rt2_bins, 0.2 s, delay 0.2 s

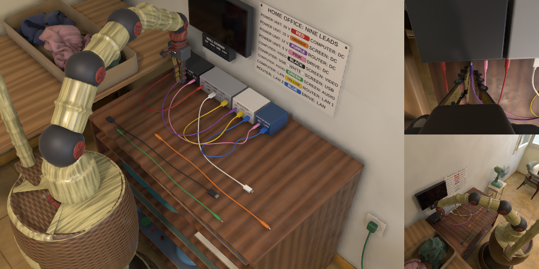R 732 305 742, 0 0 -100, 0 -100 0, 9. Base. Camera -301 -990 2063, 46 53 -71, 73 -68 -2

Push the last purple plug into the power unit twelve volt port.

0 131 128 129 128 128 128 246 128 128 128
